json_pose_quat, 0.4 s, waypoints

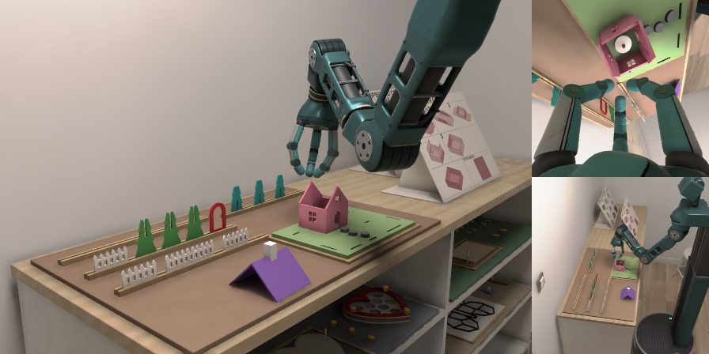R 452 -219 946, 1 29 -96, -45 86 26, 22, tips 0 -19 152, 17 10 153, -17 10 153. Base. Camera -107 744 1193, 56 -80 -23, -82 -57 -1
{"arm": {"position": [0.452, -0.219, 0.946], "rotation": [0.041, -0.227, 0.963, 0.143], "gripper": 0.022, "thumb": [0.000, -0.019, 0.152], "index": [0.017, 0.010, 0.153], "middle": [-0.017, 0.010, 0.153]}, "base": [0.000, 0.000, 0.000]}

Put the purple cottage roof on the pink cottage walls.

{"arm": {"position": [0.410, -0.092, 0.952], "rotation": [0.038, -0.445, 0.891, 0.083], "gripper": 0.036, "thumb": [0.000, -0.026, 0.153], "index": [0.022, 0.013, 0.153], "middle": [-0.023, 0.014, 0.153]}}
